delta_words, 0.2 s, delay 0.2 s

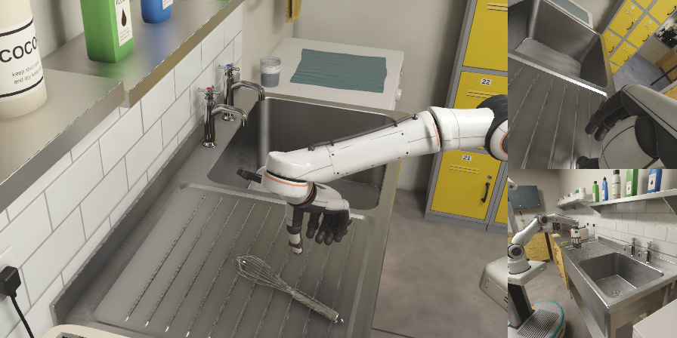R 135 861 1046, -1 100 1, 60 0 80, 40, tips 21 36 176, 30 97 178, 5 97 178, -17 98 173, -39 101 155. Camera 1831, 1 54 84, 100 -2 0

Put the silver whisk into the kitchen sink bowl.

R left 3 down 9 near 101 tipaway 0 open 1t499499500i500499500m500500500l500499500
